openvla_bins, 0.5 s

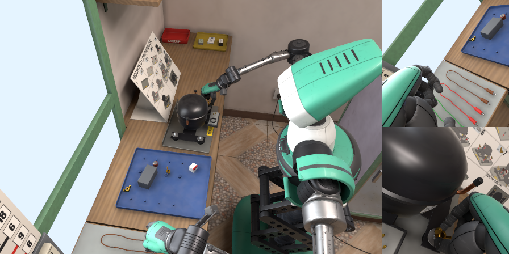R 84 -116 1459, -1 68 73, -96 -22 19, 4, tips 15 32 125, 16 59 126, 7 44 68, -10 42 60, -21 41 54. L -72 327 806, -1 68 73, 80 45 -40, 27, tips 16 -18 106, 17 -76 107, 6 -43 74, -10 -40 66, -21 -39 59. Base. Camera 1848, 0 -69 -73

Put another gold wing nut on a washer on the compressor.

129 129 129 128 128 128 0 128 128 128 128 128 128 128 128 128 128 128 128 128 128 128 128 128 128 128 128 128 71 128 128 128 128 128 128 128 128 128 128 128 128 128 128 128 128 128 128
